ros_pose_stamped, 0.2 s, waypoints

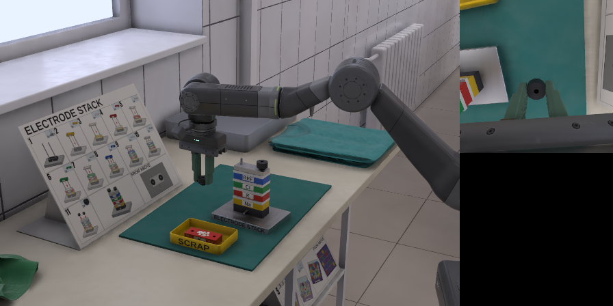R 751 -140 80, 0 0 -100, 91 -41 0, 24. Camera 446 1399 739, 14 -92 -35, -99 -15 0
pose: {position: {x: 0.7510, y: -0.1402, z: 0.0796}, orientation: {x: 0.839, y: 0.544, z: 0.000, w: 0.001}}
gripper: {position: 0.0242}

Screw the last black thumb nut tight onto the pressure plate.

pose: {position: {x: 0.7442, y: -0.1371, z: 0.1320}, orientation: {x: 0.808, y: 0.590, z: 0.000, w: 0.001}}
gripper: {position: 0.0187}
